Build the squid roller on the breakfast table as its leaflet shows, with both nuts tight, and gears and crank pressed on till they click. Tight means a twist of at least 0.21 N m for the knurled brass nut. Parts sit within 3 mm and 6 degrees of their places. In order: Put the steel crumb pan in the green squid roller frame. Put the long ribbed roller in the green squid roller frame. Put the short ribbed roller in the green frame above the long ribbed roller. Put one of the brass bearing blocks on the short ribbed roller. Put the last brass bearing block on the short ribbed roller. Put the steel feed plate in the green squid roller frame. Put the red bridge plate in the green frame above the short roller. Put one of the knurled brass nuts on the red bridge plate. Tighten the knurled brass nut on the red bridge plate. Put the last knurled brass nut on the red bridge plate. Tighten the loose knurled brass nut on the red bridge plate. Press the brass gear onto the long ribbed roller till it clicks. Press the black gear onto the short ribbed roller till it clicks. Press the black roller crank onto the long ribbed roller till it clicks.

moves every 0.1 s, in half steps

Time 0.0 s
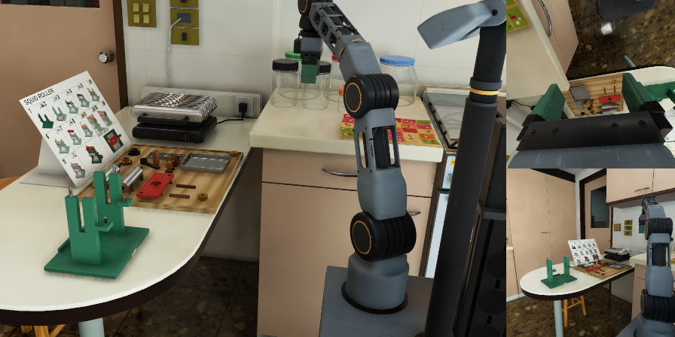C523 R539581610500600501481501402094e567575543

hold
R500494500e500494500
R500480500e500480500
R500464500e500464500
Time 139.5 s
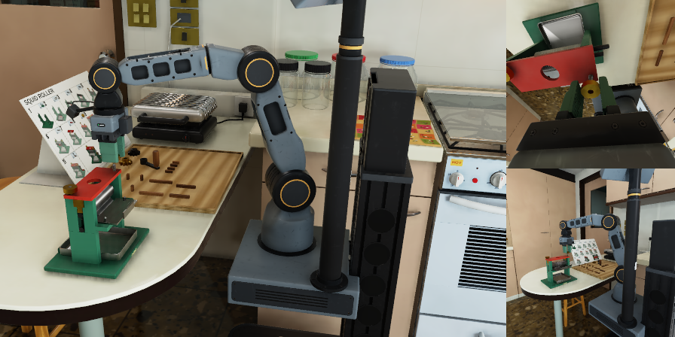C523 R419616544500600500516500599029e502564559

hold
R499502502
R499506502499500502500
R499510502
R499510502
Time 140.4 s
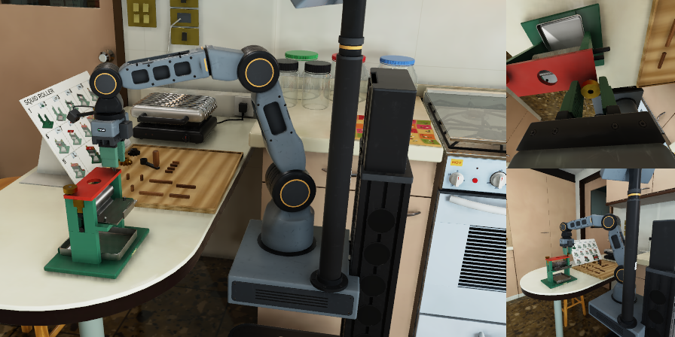C523 R419619544500600499516501599029e502564559

R500510500
hold
hold
R499502502502544501500
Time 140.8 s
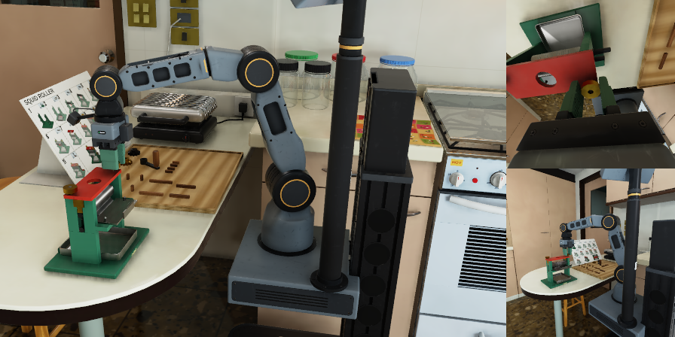C523 R419621544500600499516501599028e502564559

R499502502502588501500
R499502502501608498500
R500502500501608498500
R500502500501610498500
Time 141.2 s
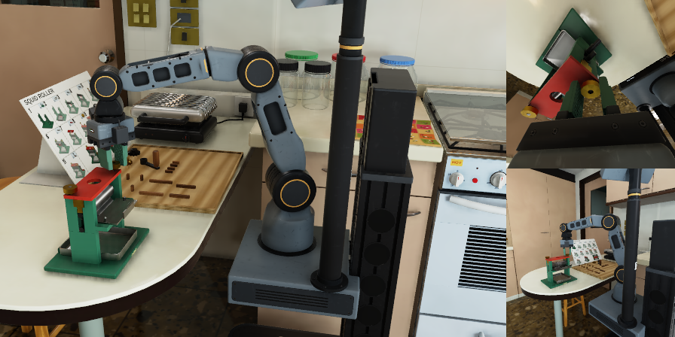C523 R419621544500600500576500566028e502564559

R500502500503608500500
R500502500501610498500
R499502502500610500500
R499502502500610500500
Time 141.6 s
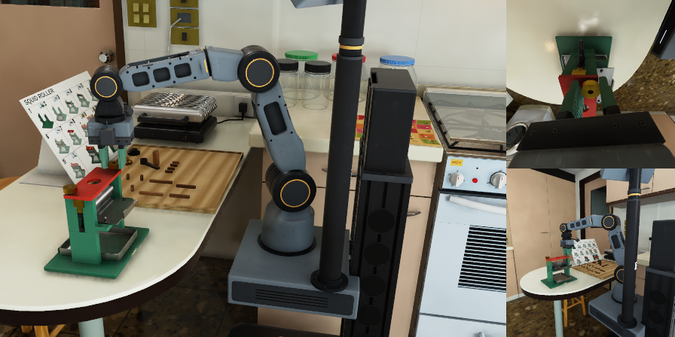C523 R419621544500600500600501493028e502564559

R499502502501610498500
R499502502500608500500
R497502500500608500500
R497502500500608500500
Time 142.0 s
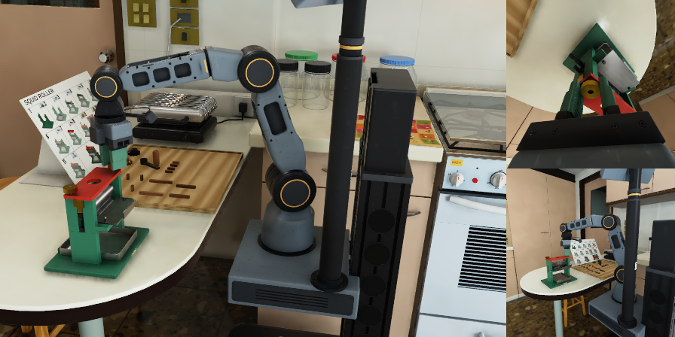C523 R419621544500600500565500424028e502564559

R497502500500608500500
R497502500500608500500
R497502500501608498500
R499502502501608498500
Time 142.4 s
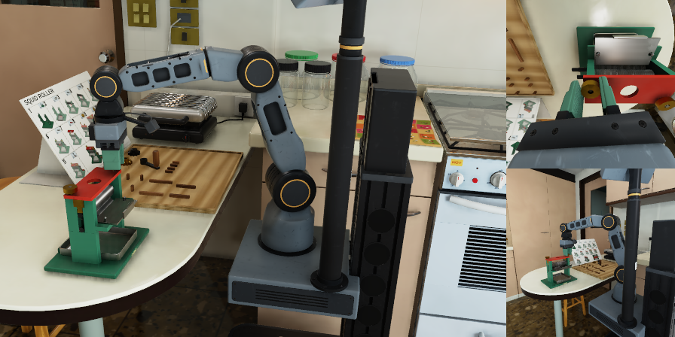C523 R419621544501600500493500400028e502564559

R499502502502610501500
R499502502502610501500
R499502502503608500500
R499502502501610498500
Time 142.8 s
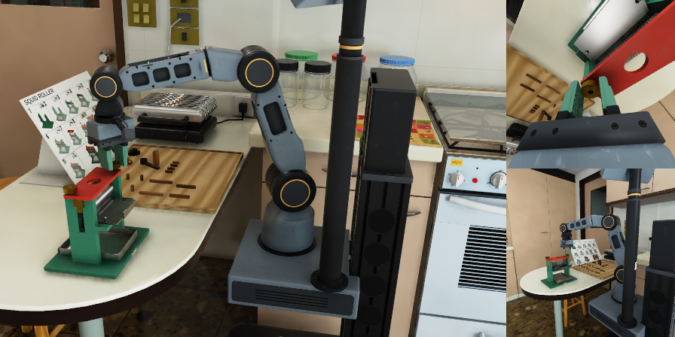C523 R419621544500600500424500435028e502564559

R499502502501610498500
R499502502500610500500
R499500502501610498500
R499500502501606498500
